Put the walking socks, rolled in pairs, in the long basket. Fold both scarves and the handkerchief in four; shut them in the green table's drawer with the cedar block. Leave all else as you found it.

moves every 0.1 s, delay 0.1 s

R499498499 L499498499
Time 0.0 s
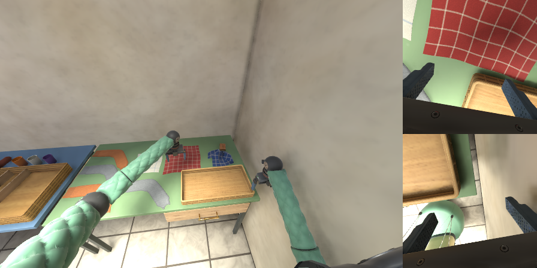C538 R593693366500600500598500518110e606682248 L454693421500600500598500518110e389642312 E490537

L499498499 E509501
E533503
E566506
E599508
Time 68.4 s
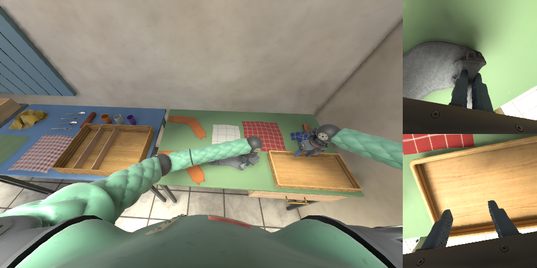C552 R647680348500600500600500500058e692571243 L572706348508599490559487420008e445656320 E500552

L496497502491498494500
L496497502493498495500
L497498502495499496500
hold
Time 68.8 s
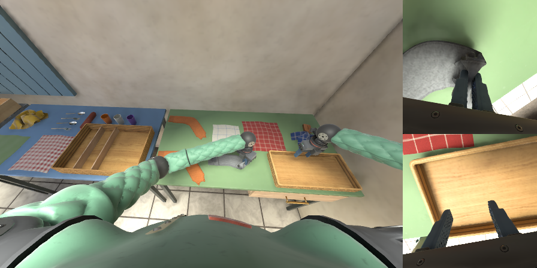C552 R647680348500600500600500500058e692571243 L571705349515597481560475424008e443657319 E500552

hold
hold
L498498500499499499500
L497498501497498497500e501499501
L497498502495497495500
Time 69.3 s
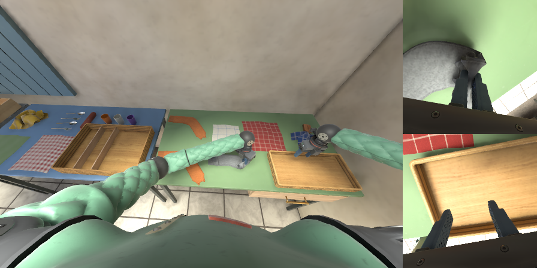C552 R647680348500600500600500500058e692571243 L570705350517596478560472425008e441658318 E500552

L496498502493496494500
L495499502492495493500
L495500504492495491500
L495500504492495491500
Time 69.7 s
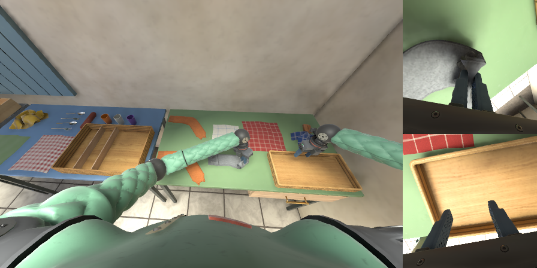C552 R647680348500600500600500500058e692571243 L569705351528591470561459432008e437661314 E500552

L494500503491495492500
L494500504491494492500
L494501504491494491500
L494502504492494491500
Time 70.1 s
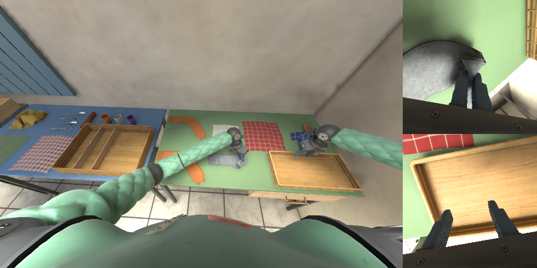C552 R647680348500600500600500500058e692571243 L567706353541582461560443444008e434665309 E500552

L494503504492495491500
L495505503493495492500
L495505503494495493500
L496504502496496494500
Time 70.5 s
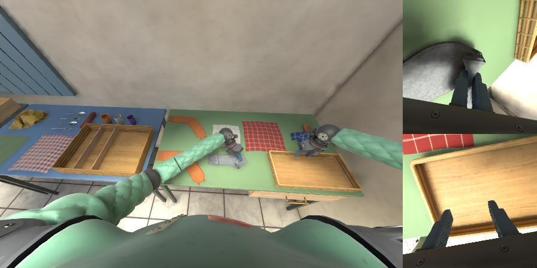C552 R647680348500600500600500500058e693571243 L565708355554572456556431455008e433668303 E500552

L496503502497497495500
L498501500
hold
hold
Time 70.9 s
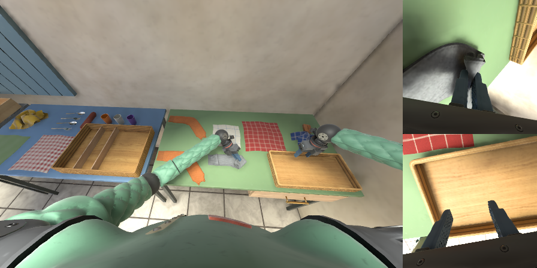C552 R647680348500600500600500500058e693571243 L564710356560567456554426460008e432669301 E500552

hold
R499498499500500500517 L499494499501499502500
L499490500502498504500
L498485501504497506500
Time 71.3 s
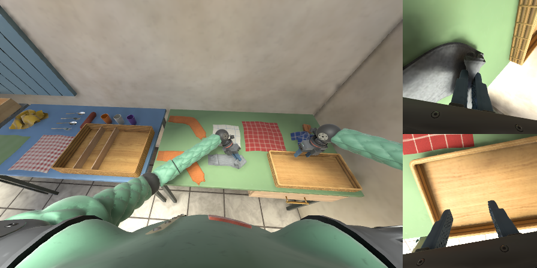C552 R647680348500600500600500500068e693571243 L564708356558569458556428459008e431669302 E500552

L498481501505496508500
L497477501506494510500
L497478501507494511500
L497478501507494511500
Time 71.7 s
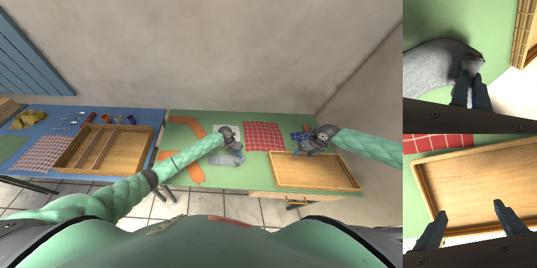C552 R647680348500600500600500500075e693571243 L563700357550581469569441458008e429666306 E500552

L497479501507494511500
L497481501505493510500
L497483501503491509500
L496485501502489509500
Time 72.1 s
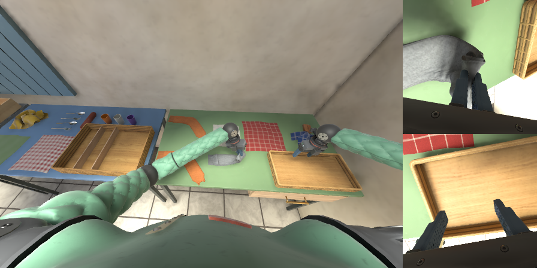C552 R647680348500600500600500500075e692571243 L562692358540589480581455463008e430664310 E500552

L494485503501488509500
L492485503501488508500
L490486504501488508500
L489487504501488509500
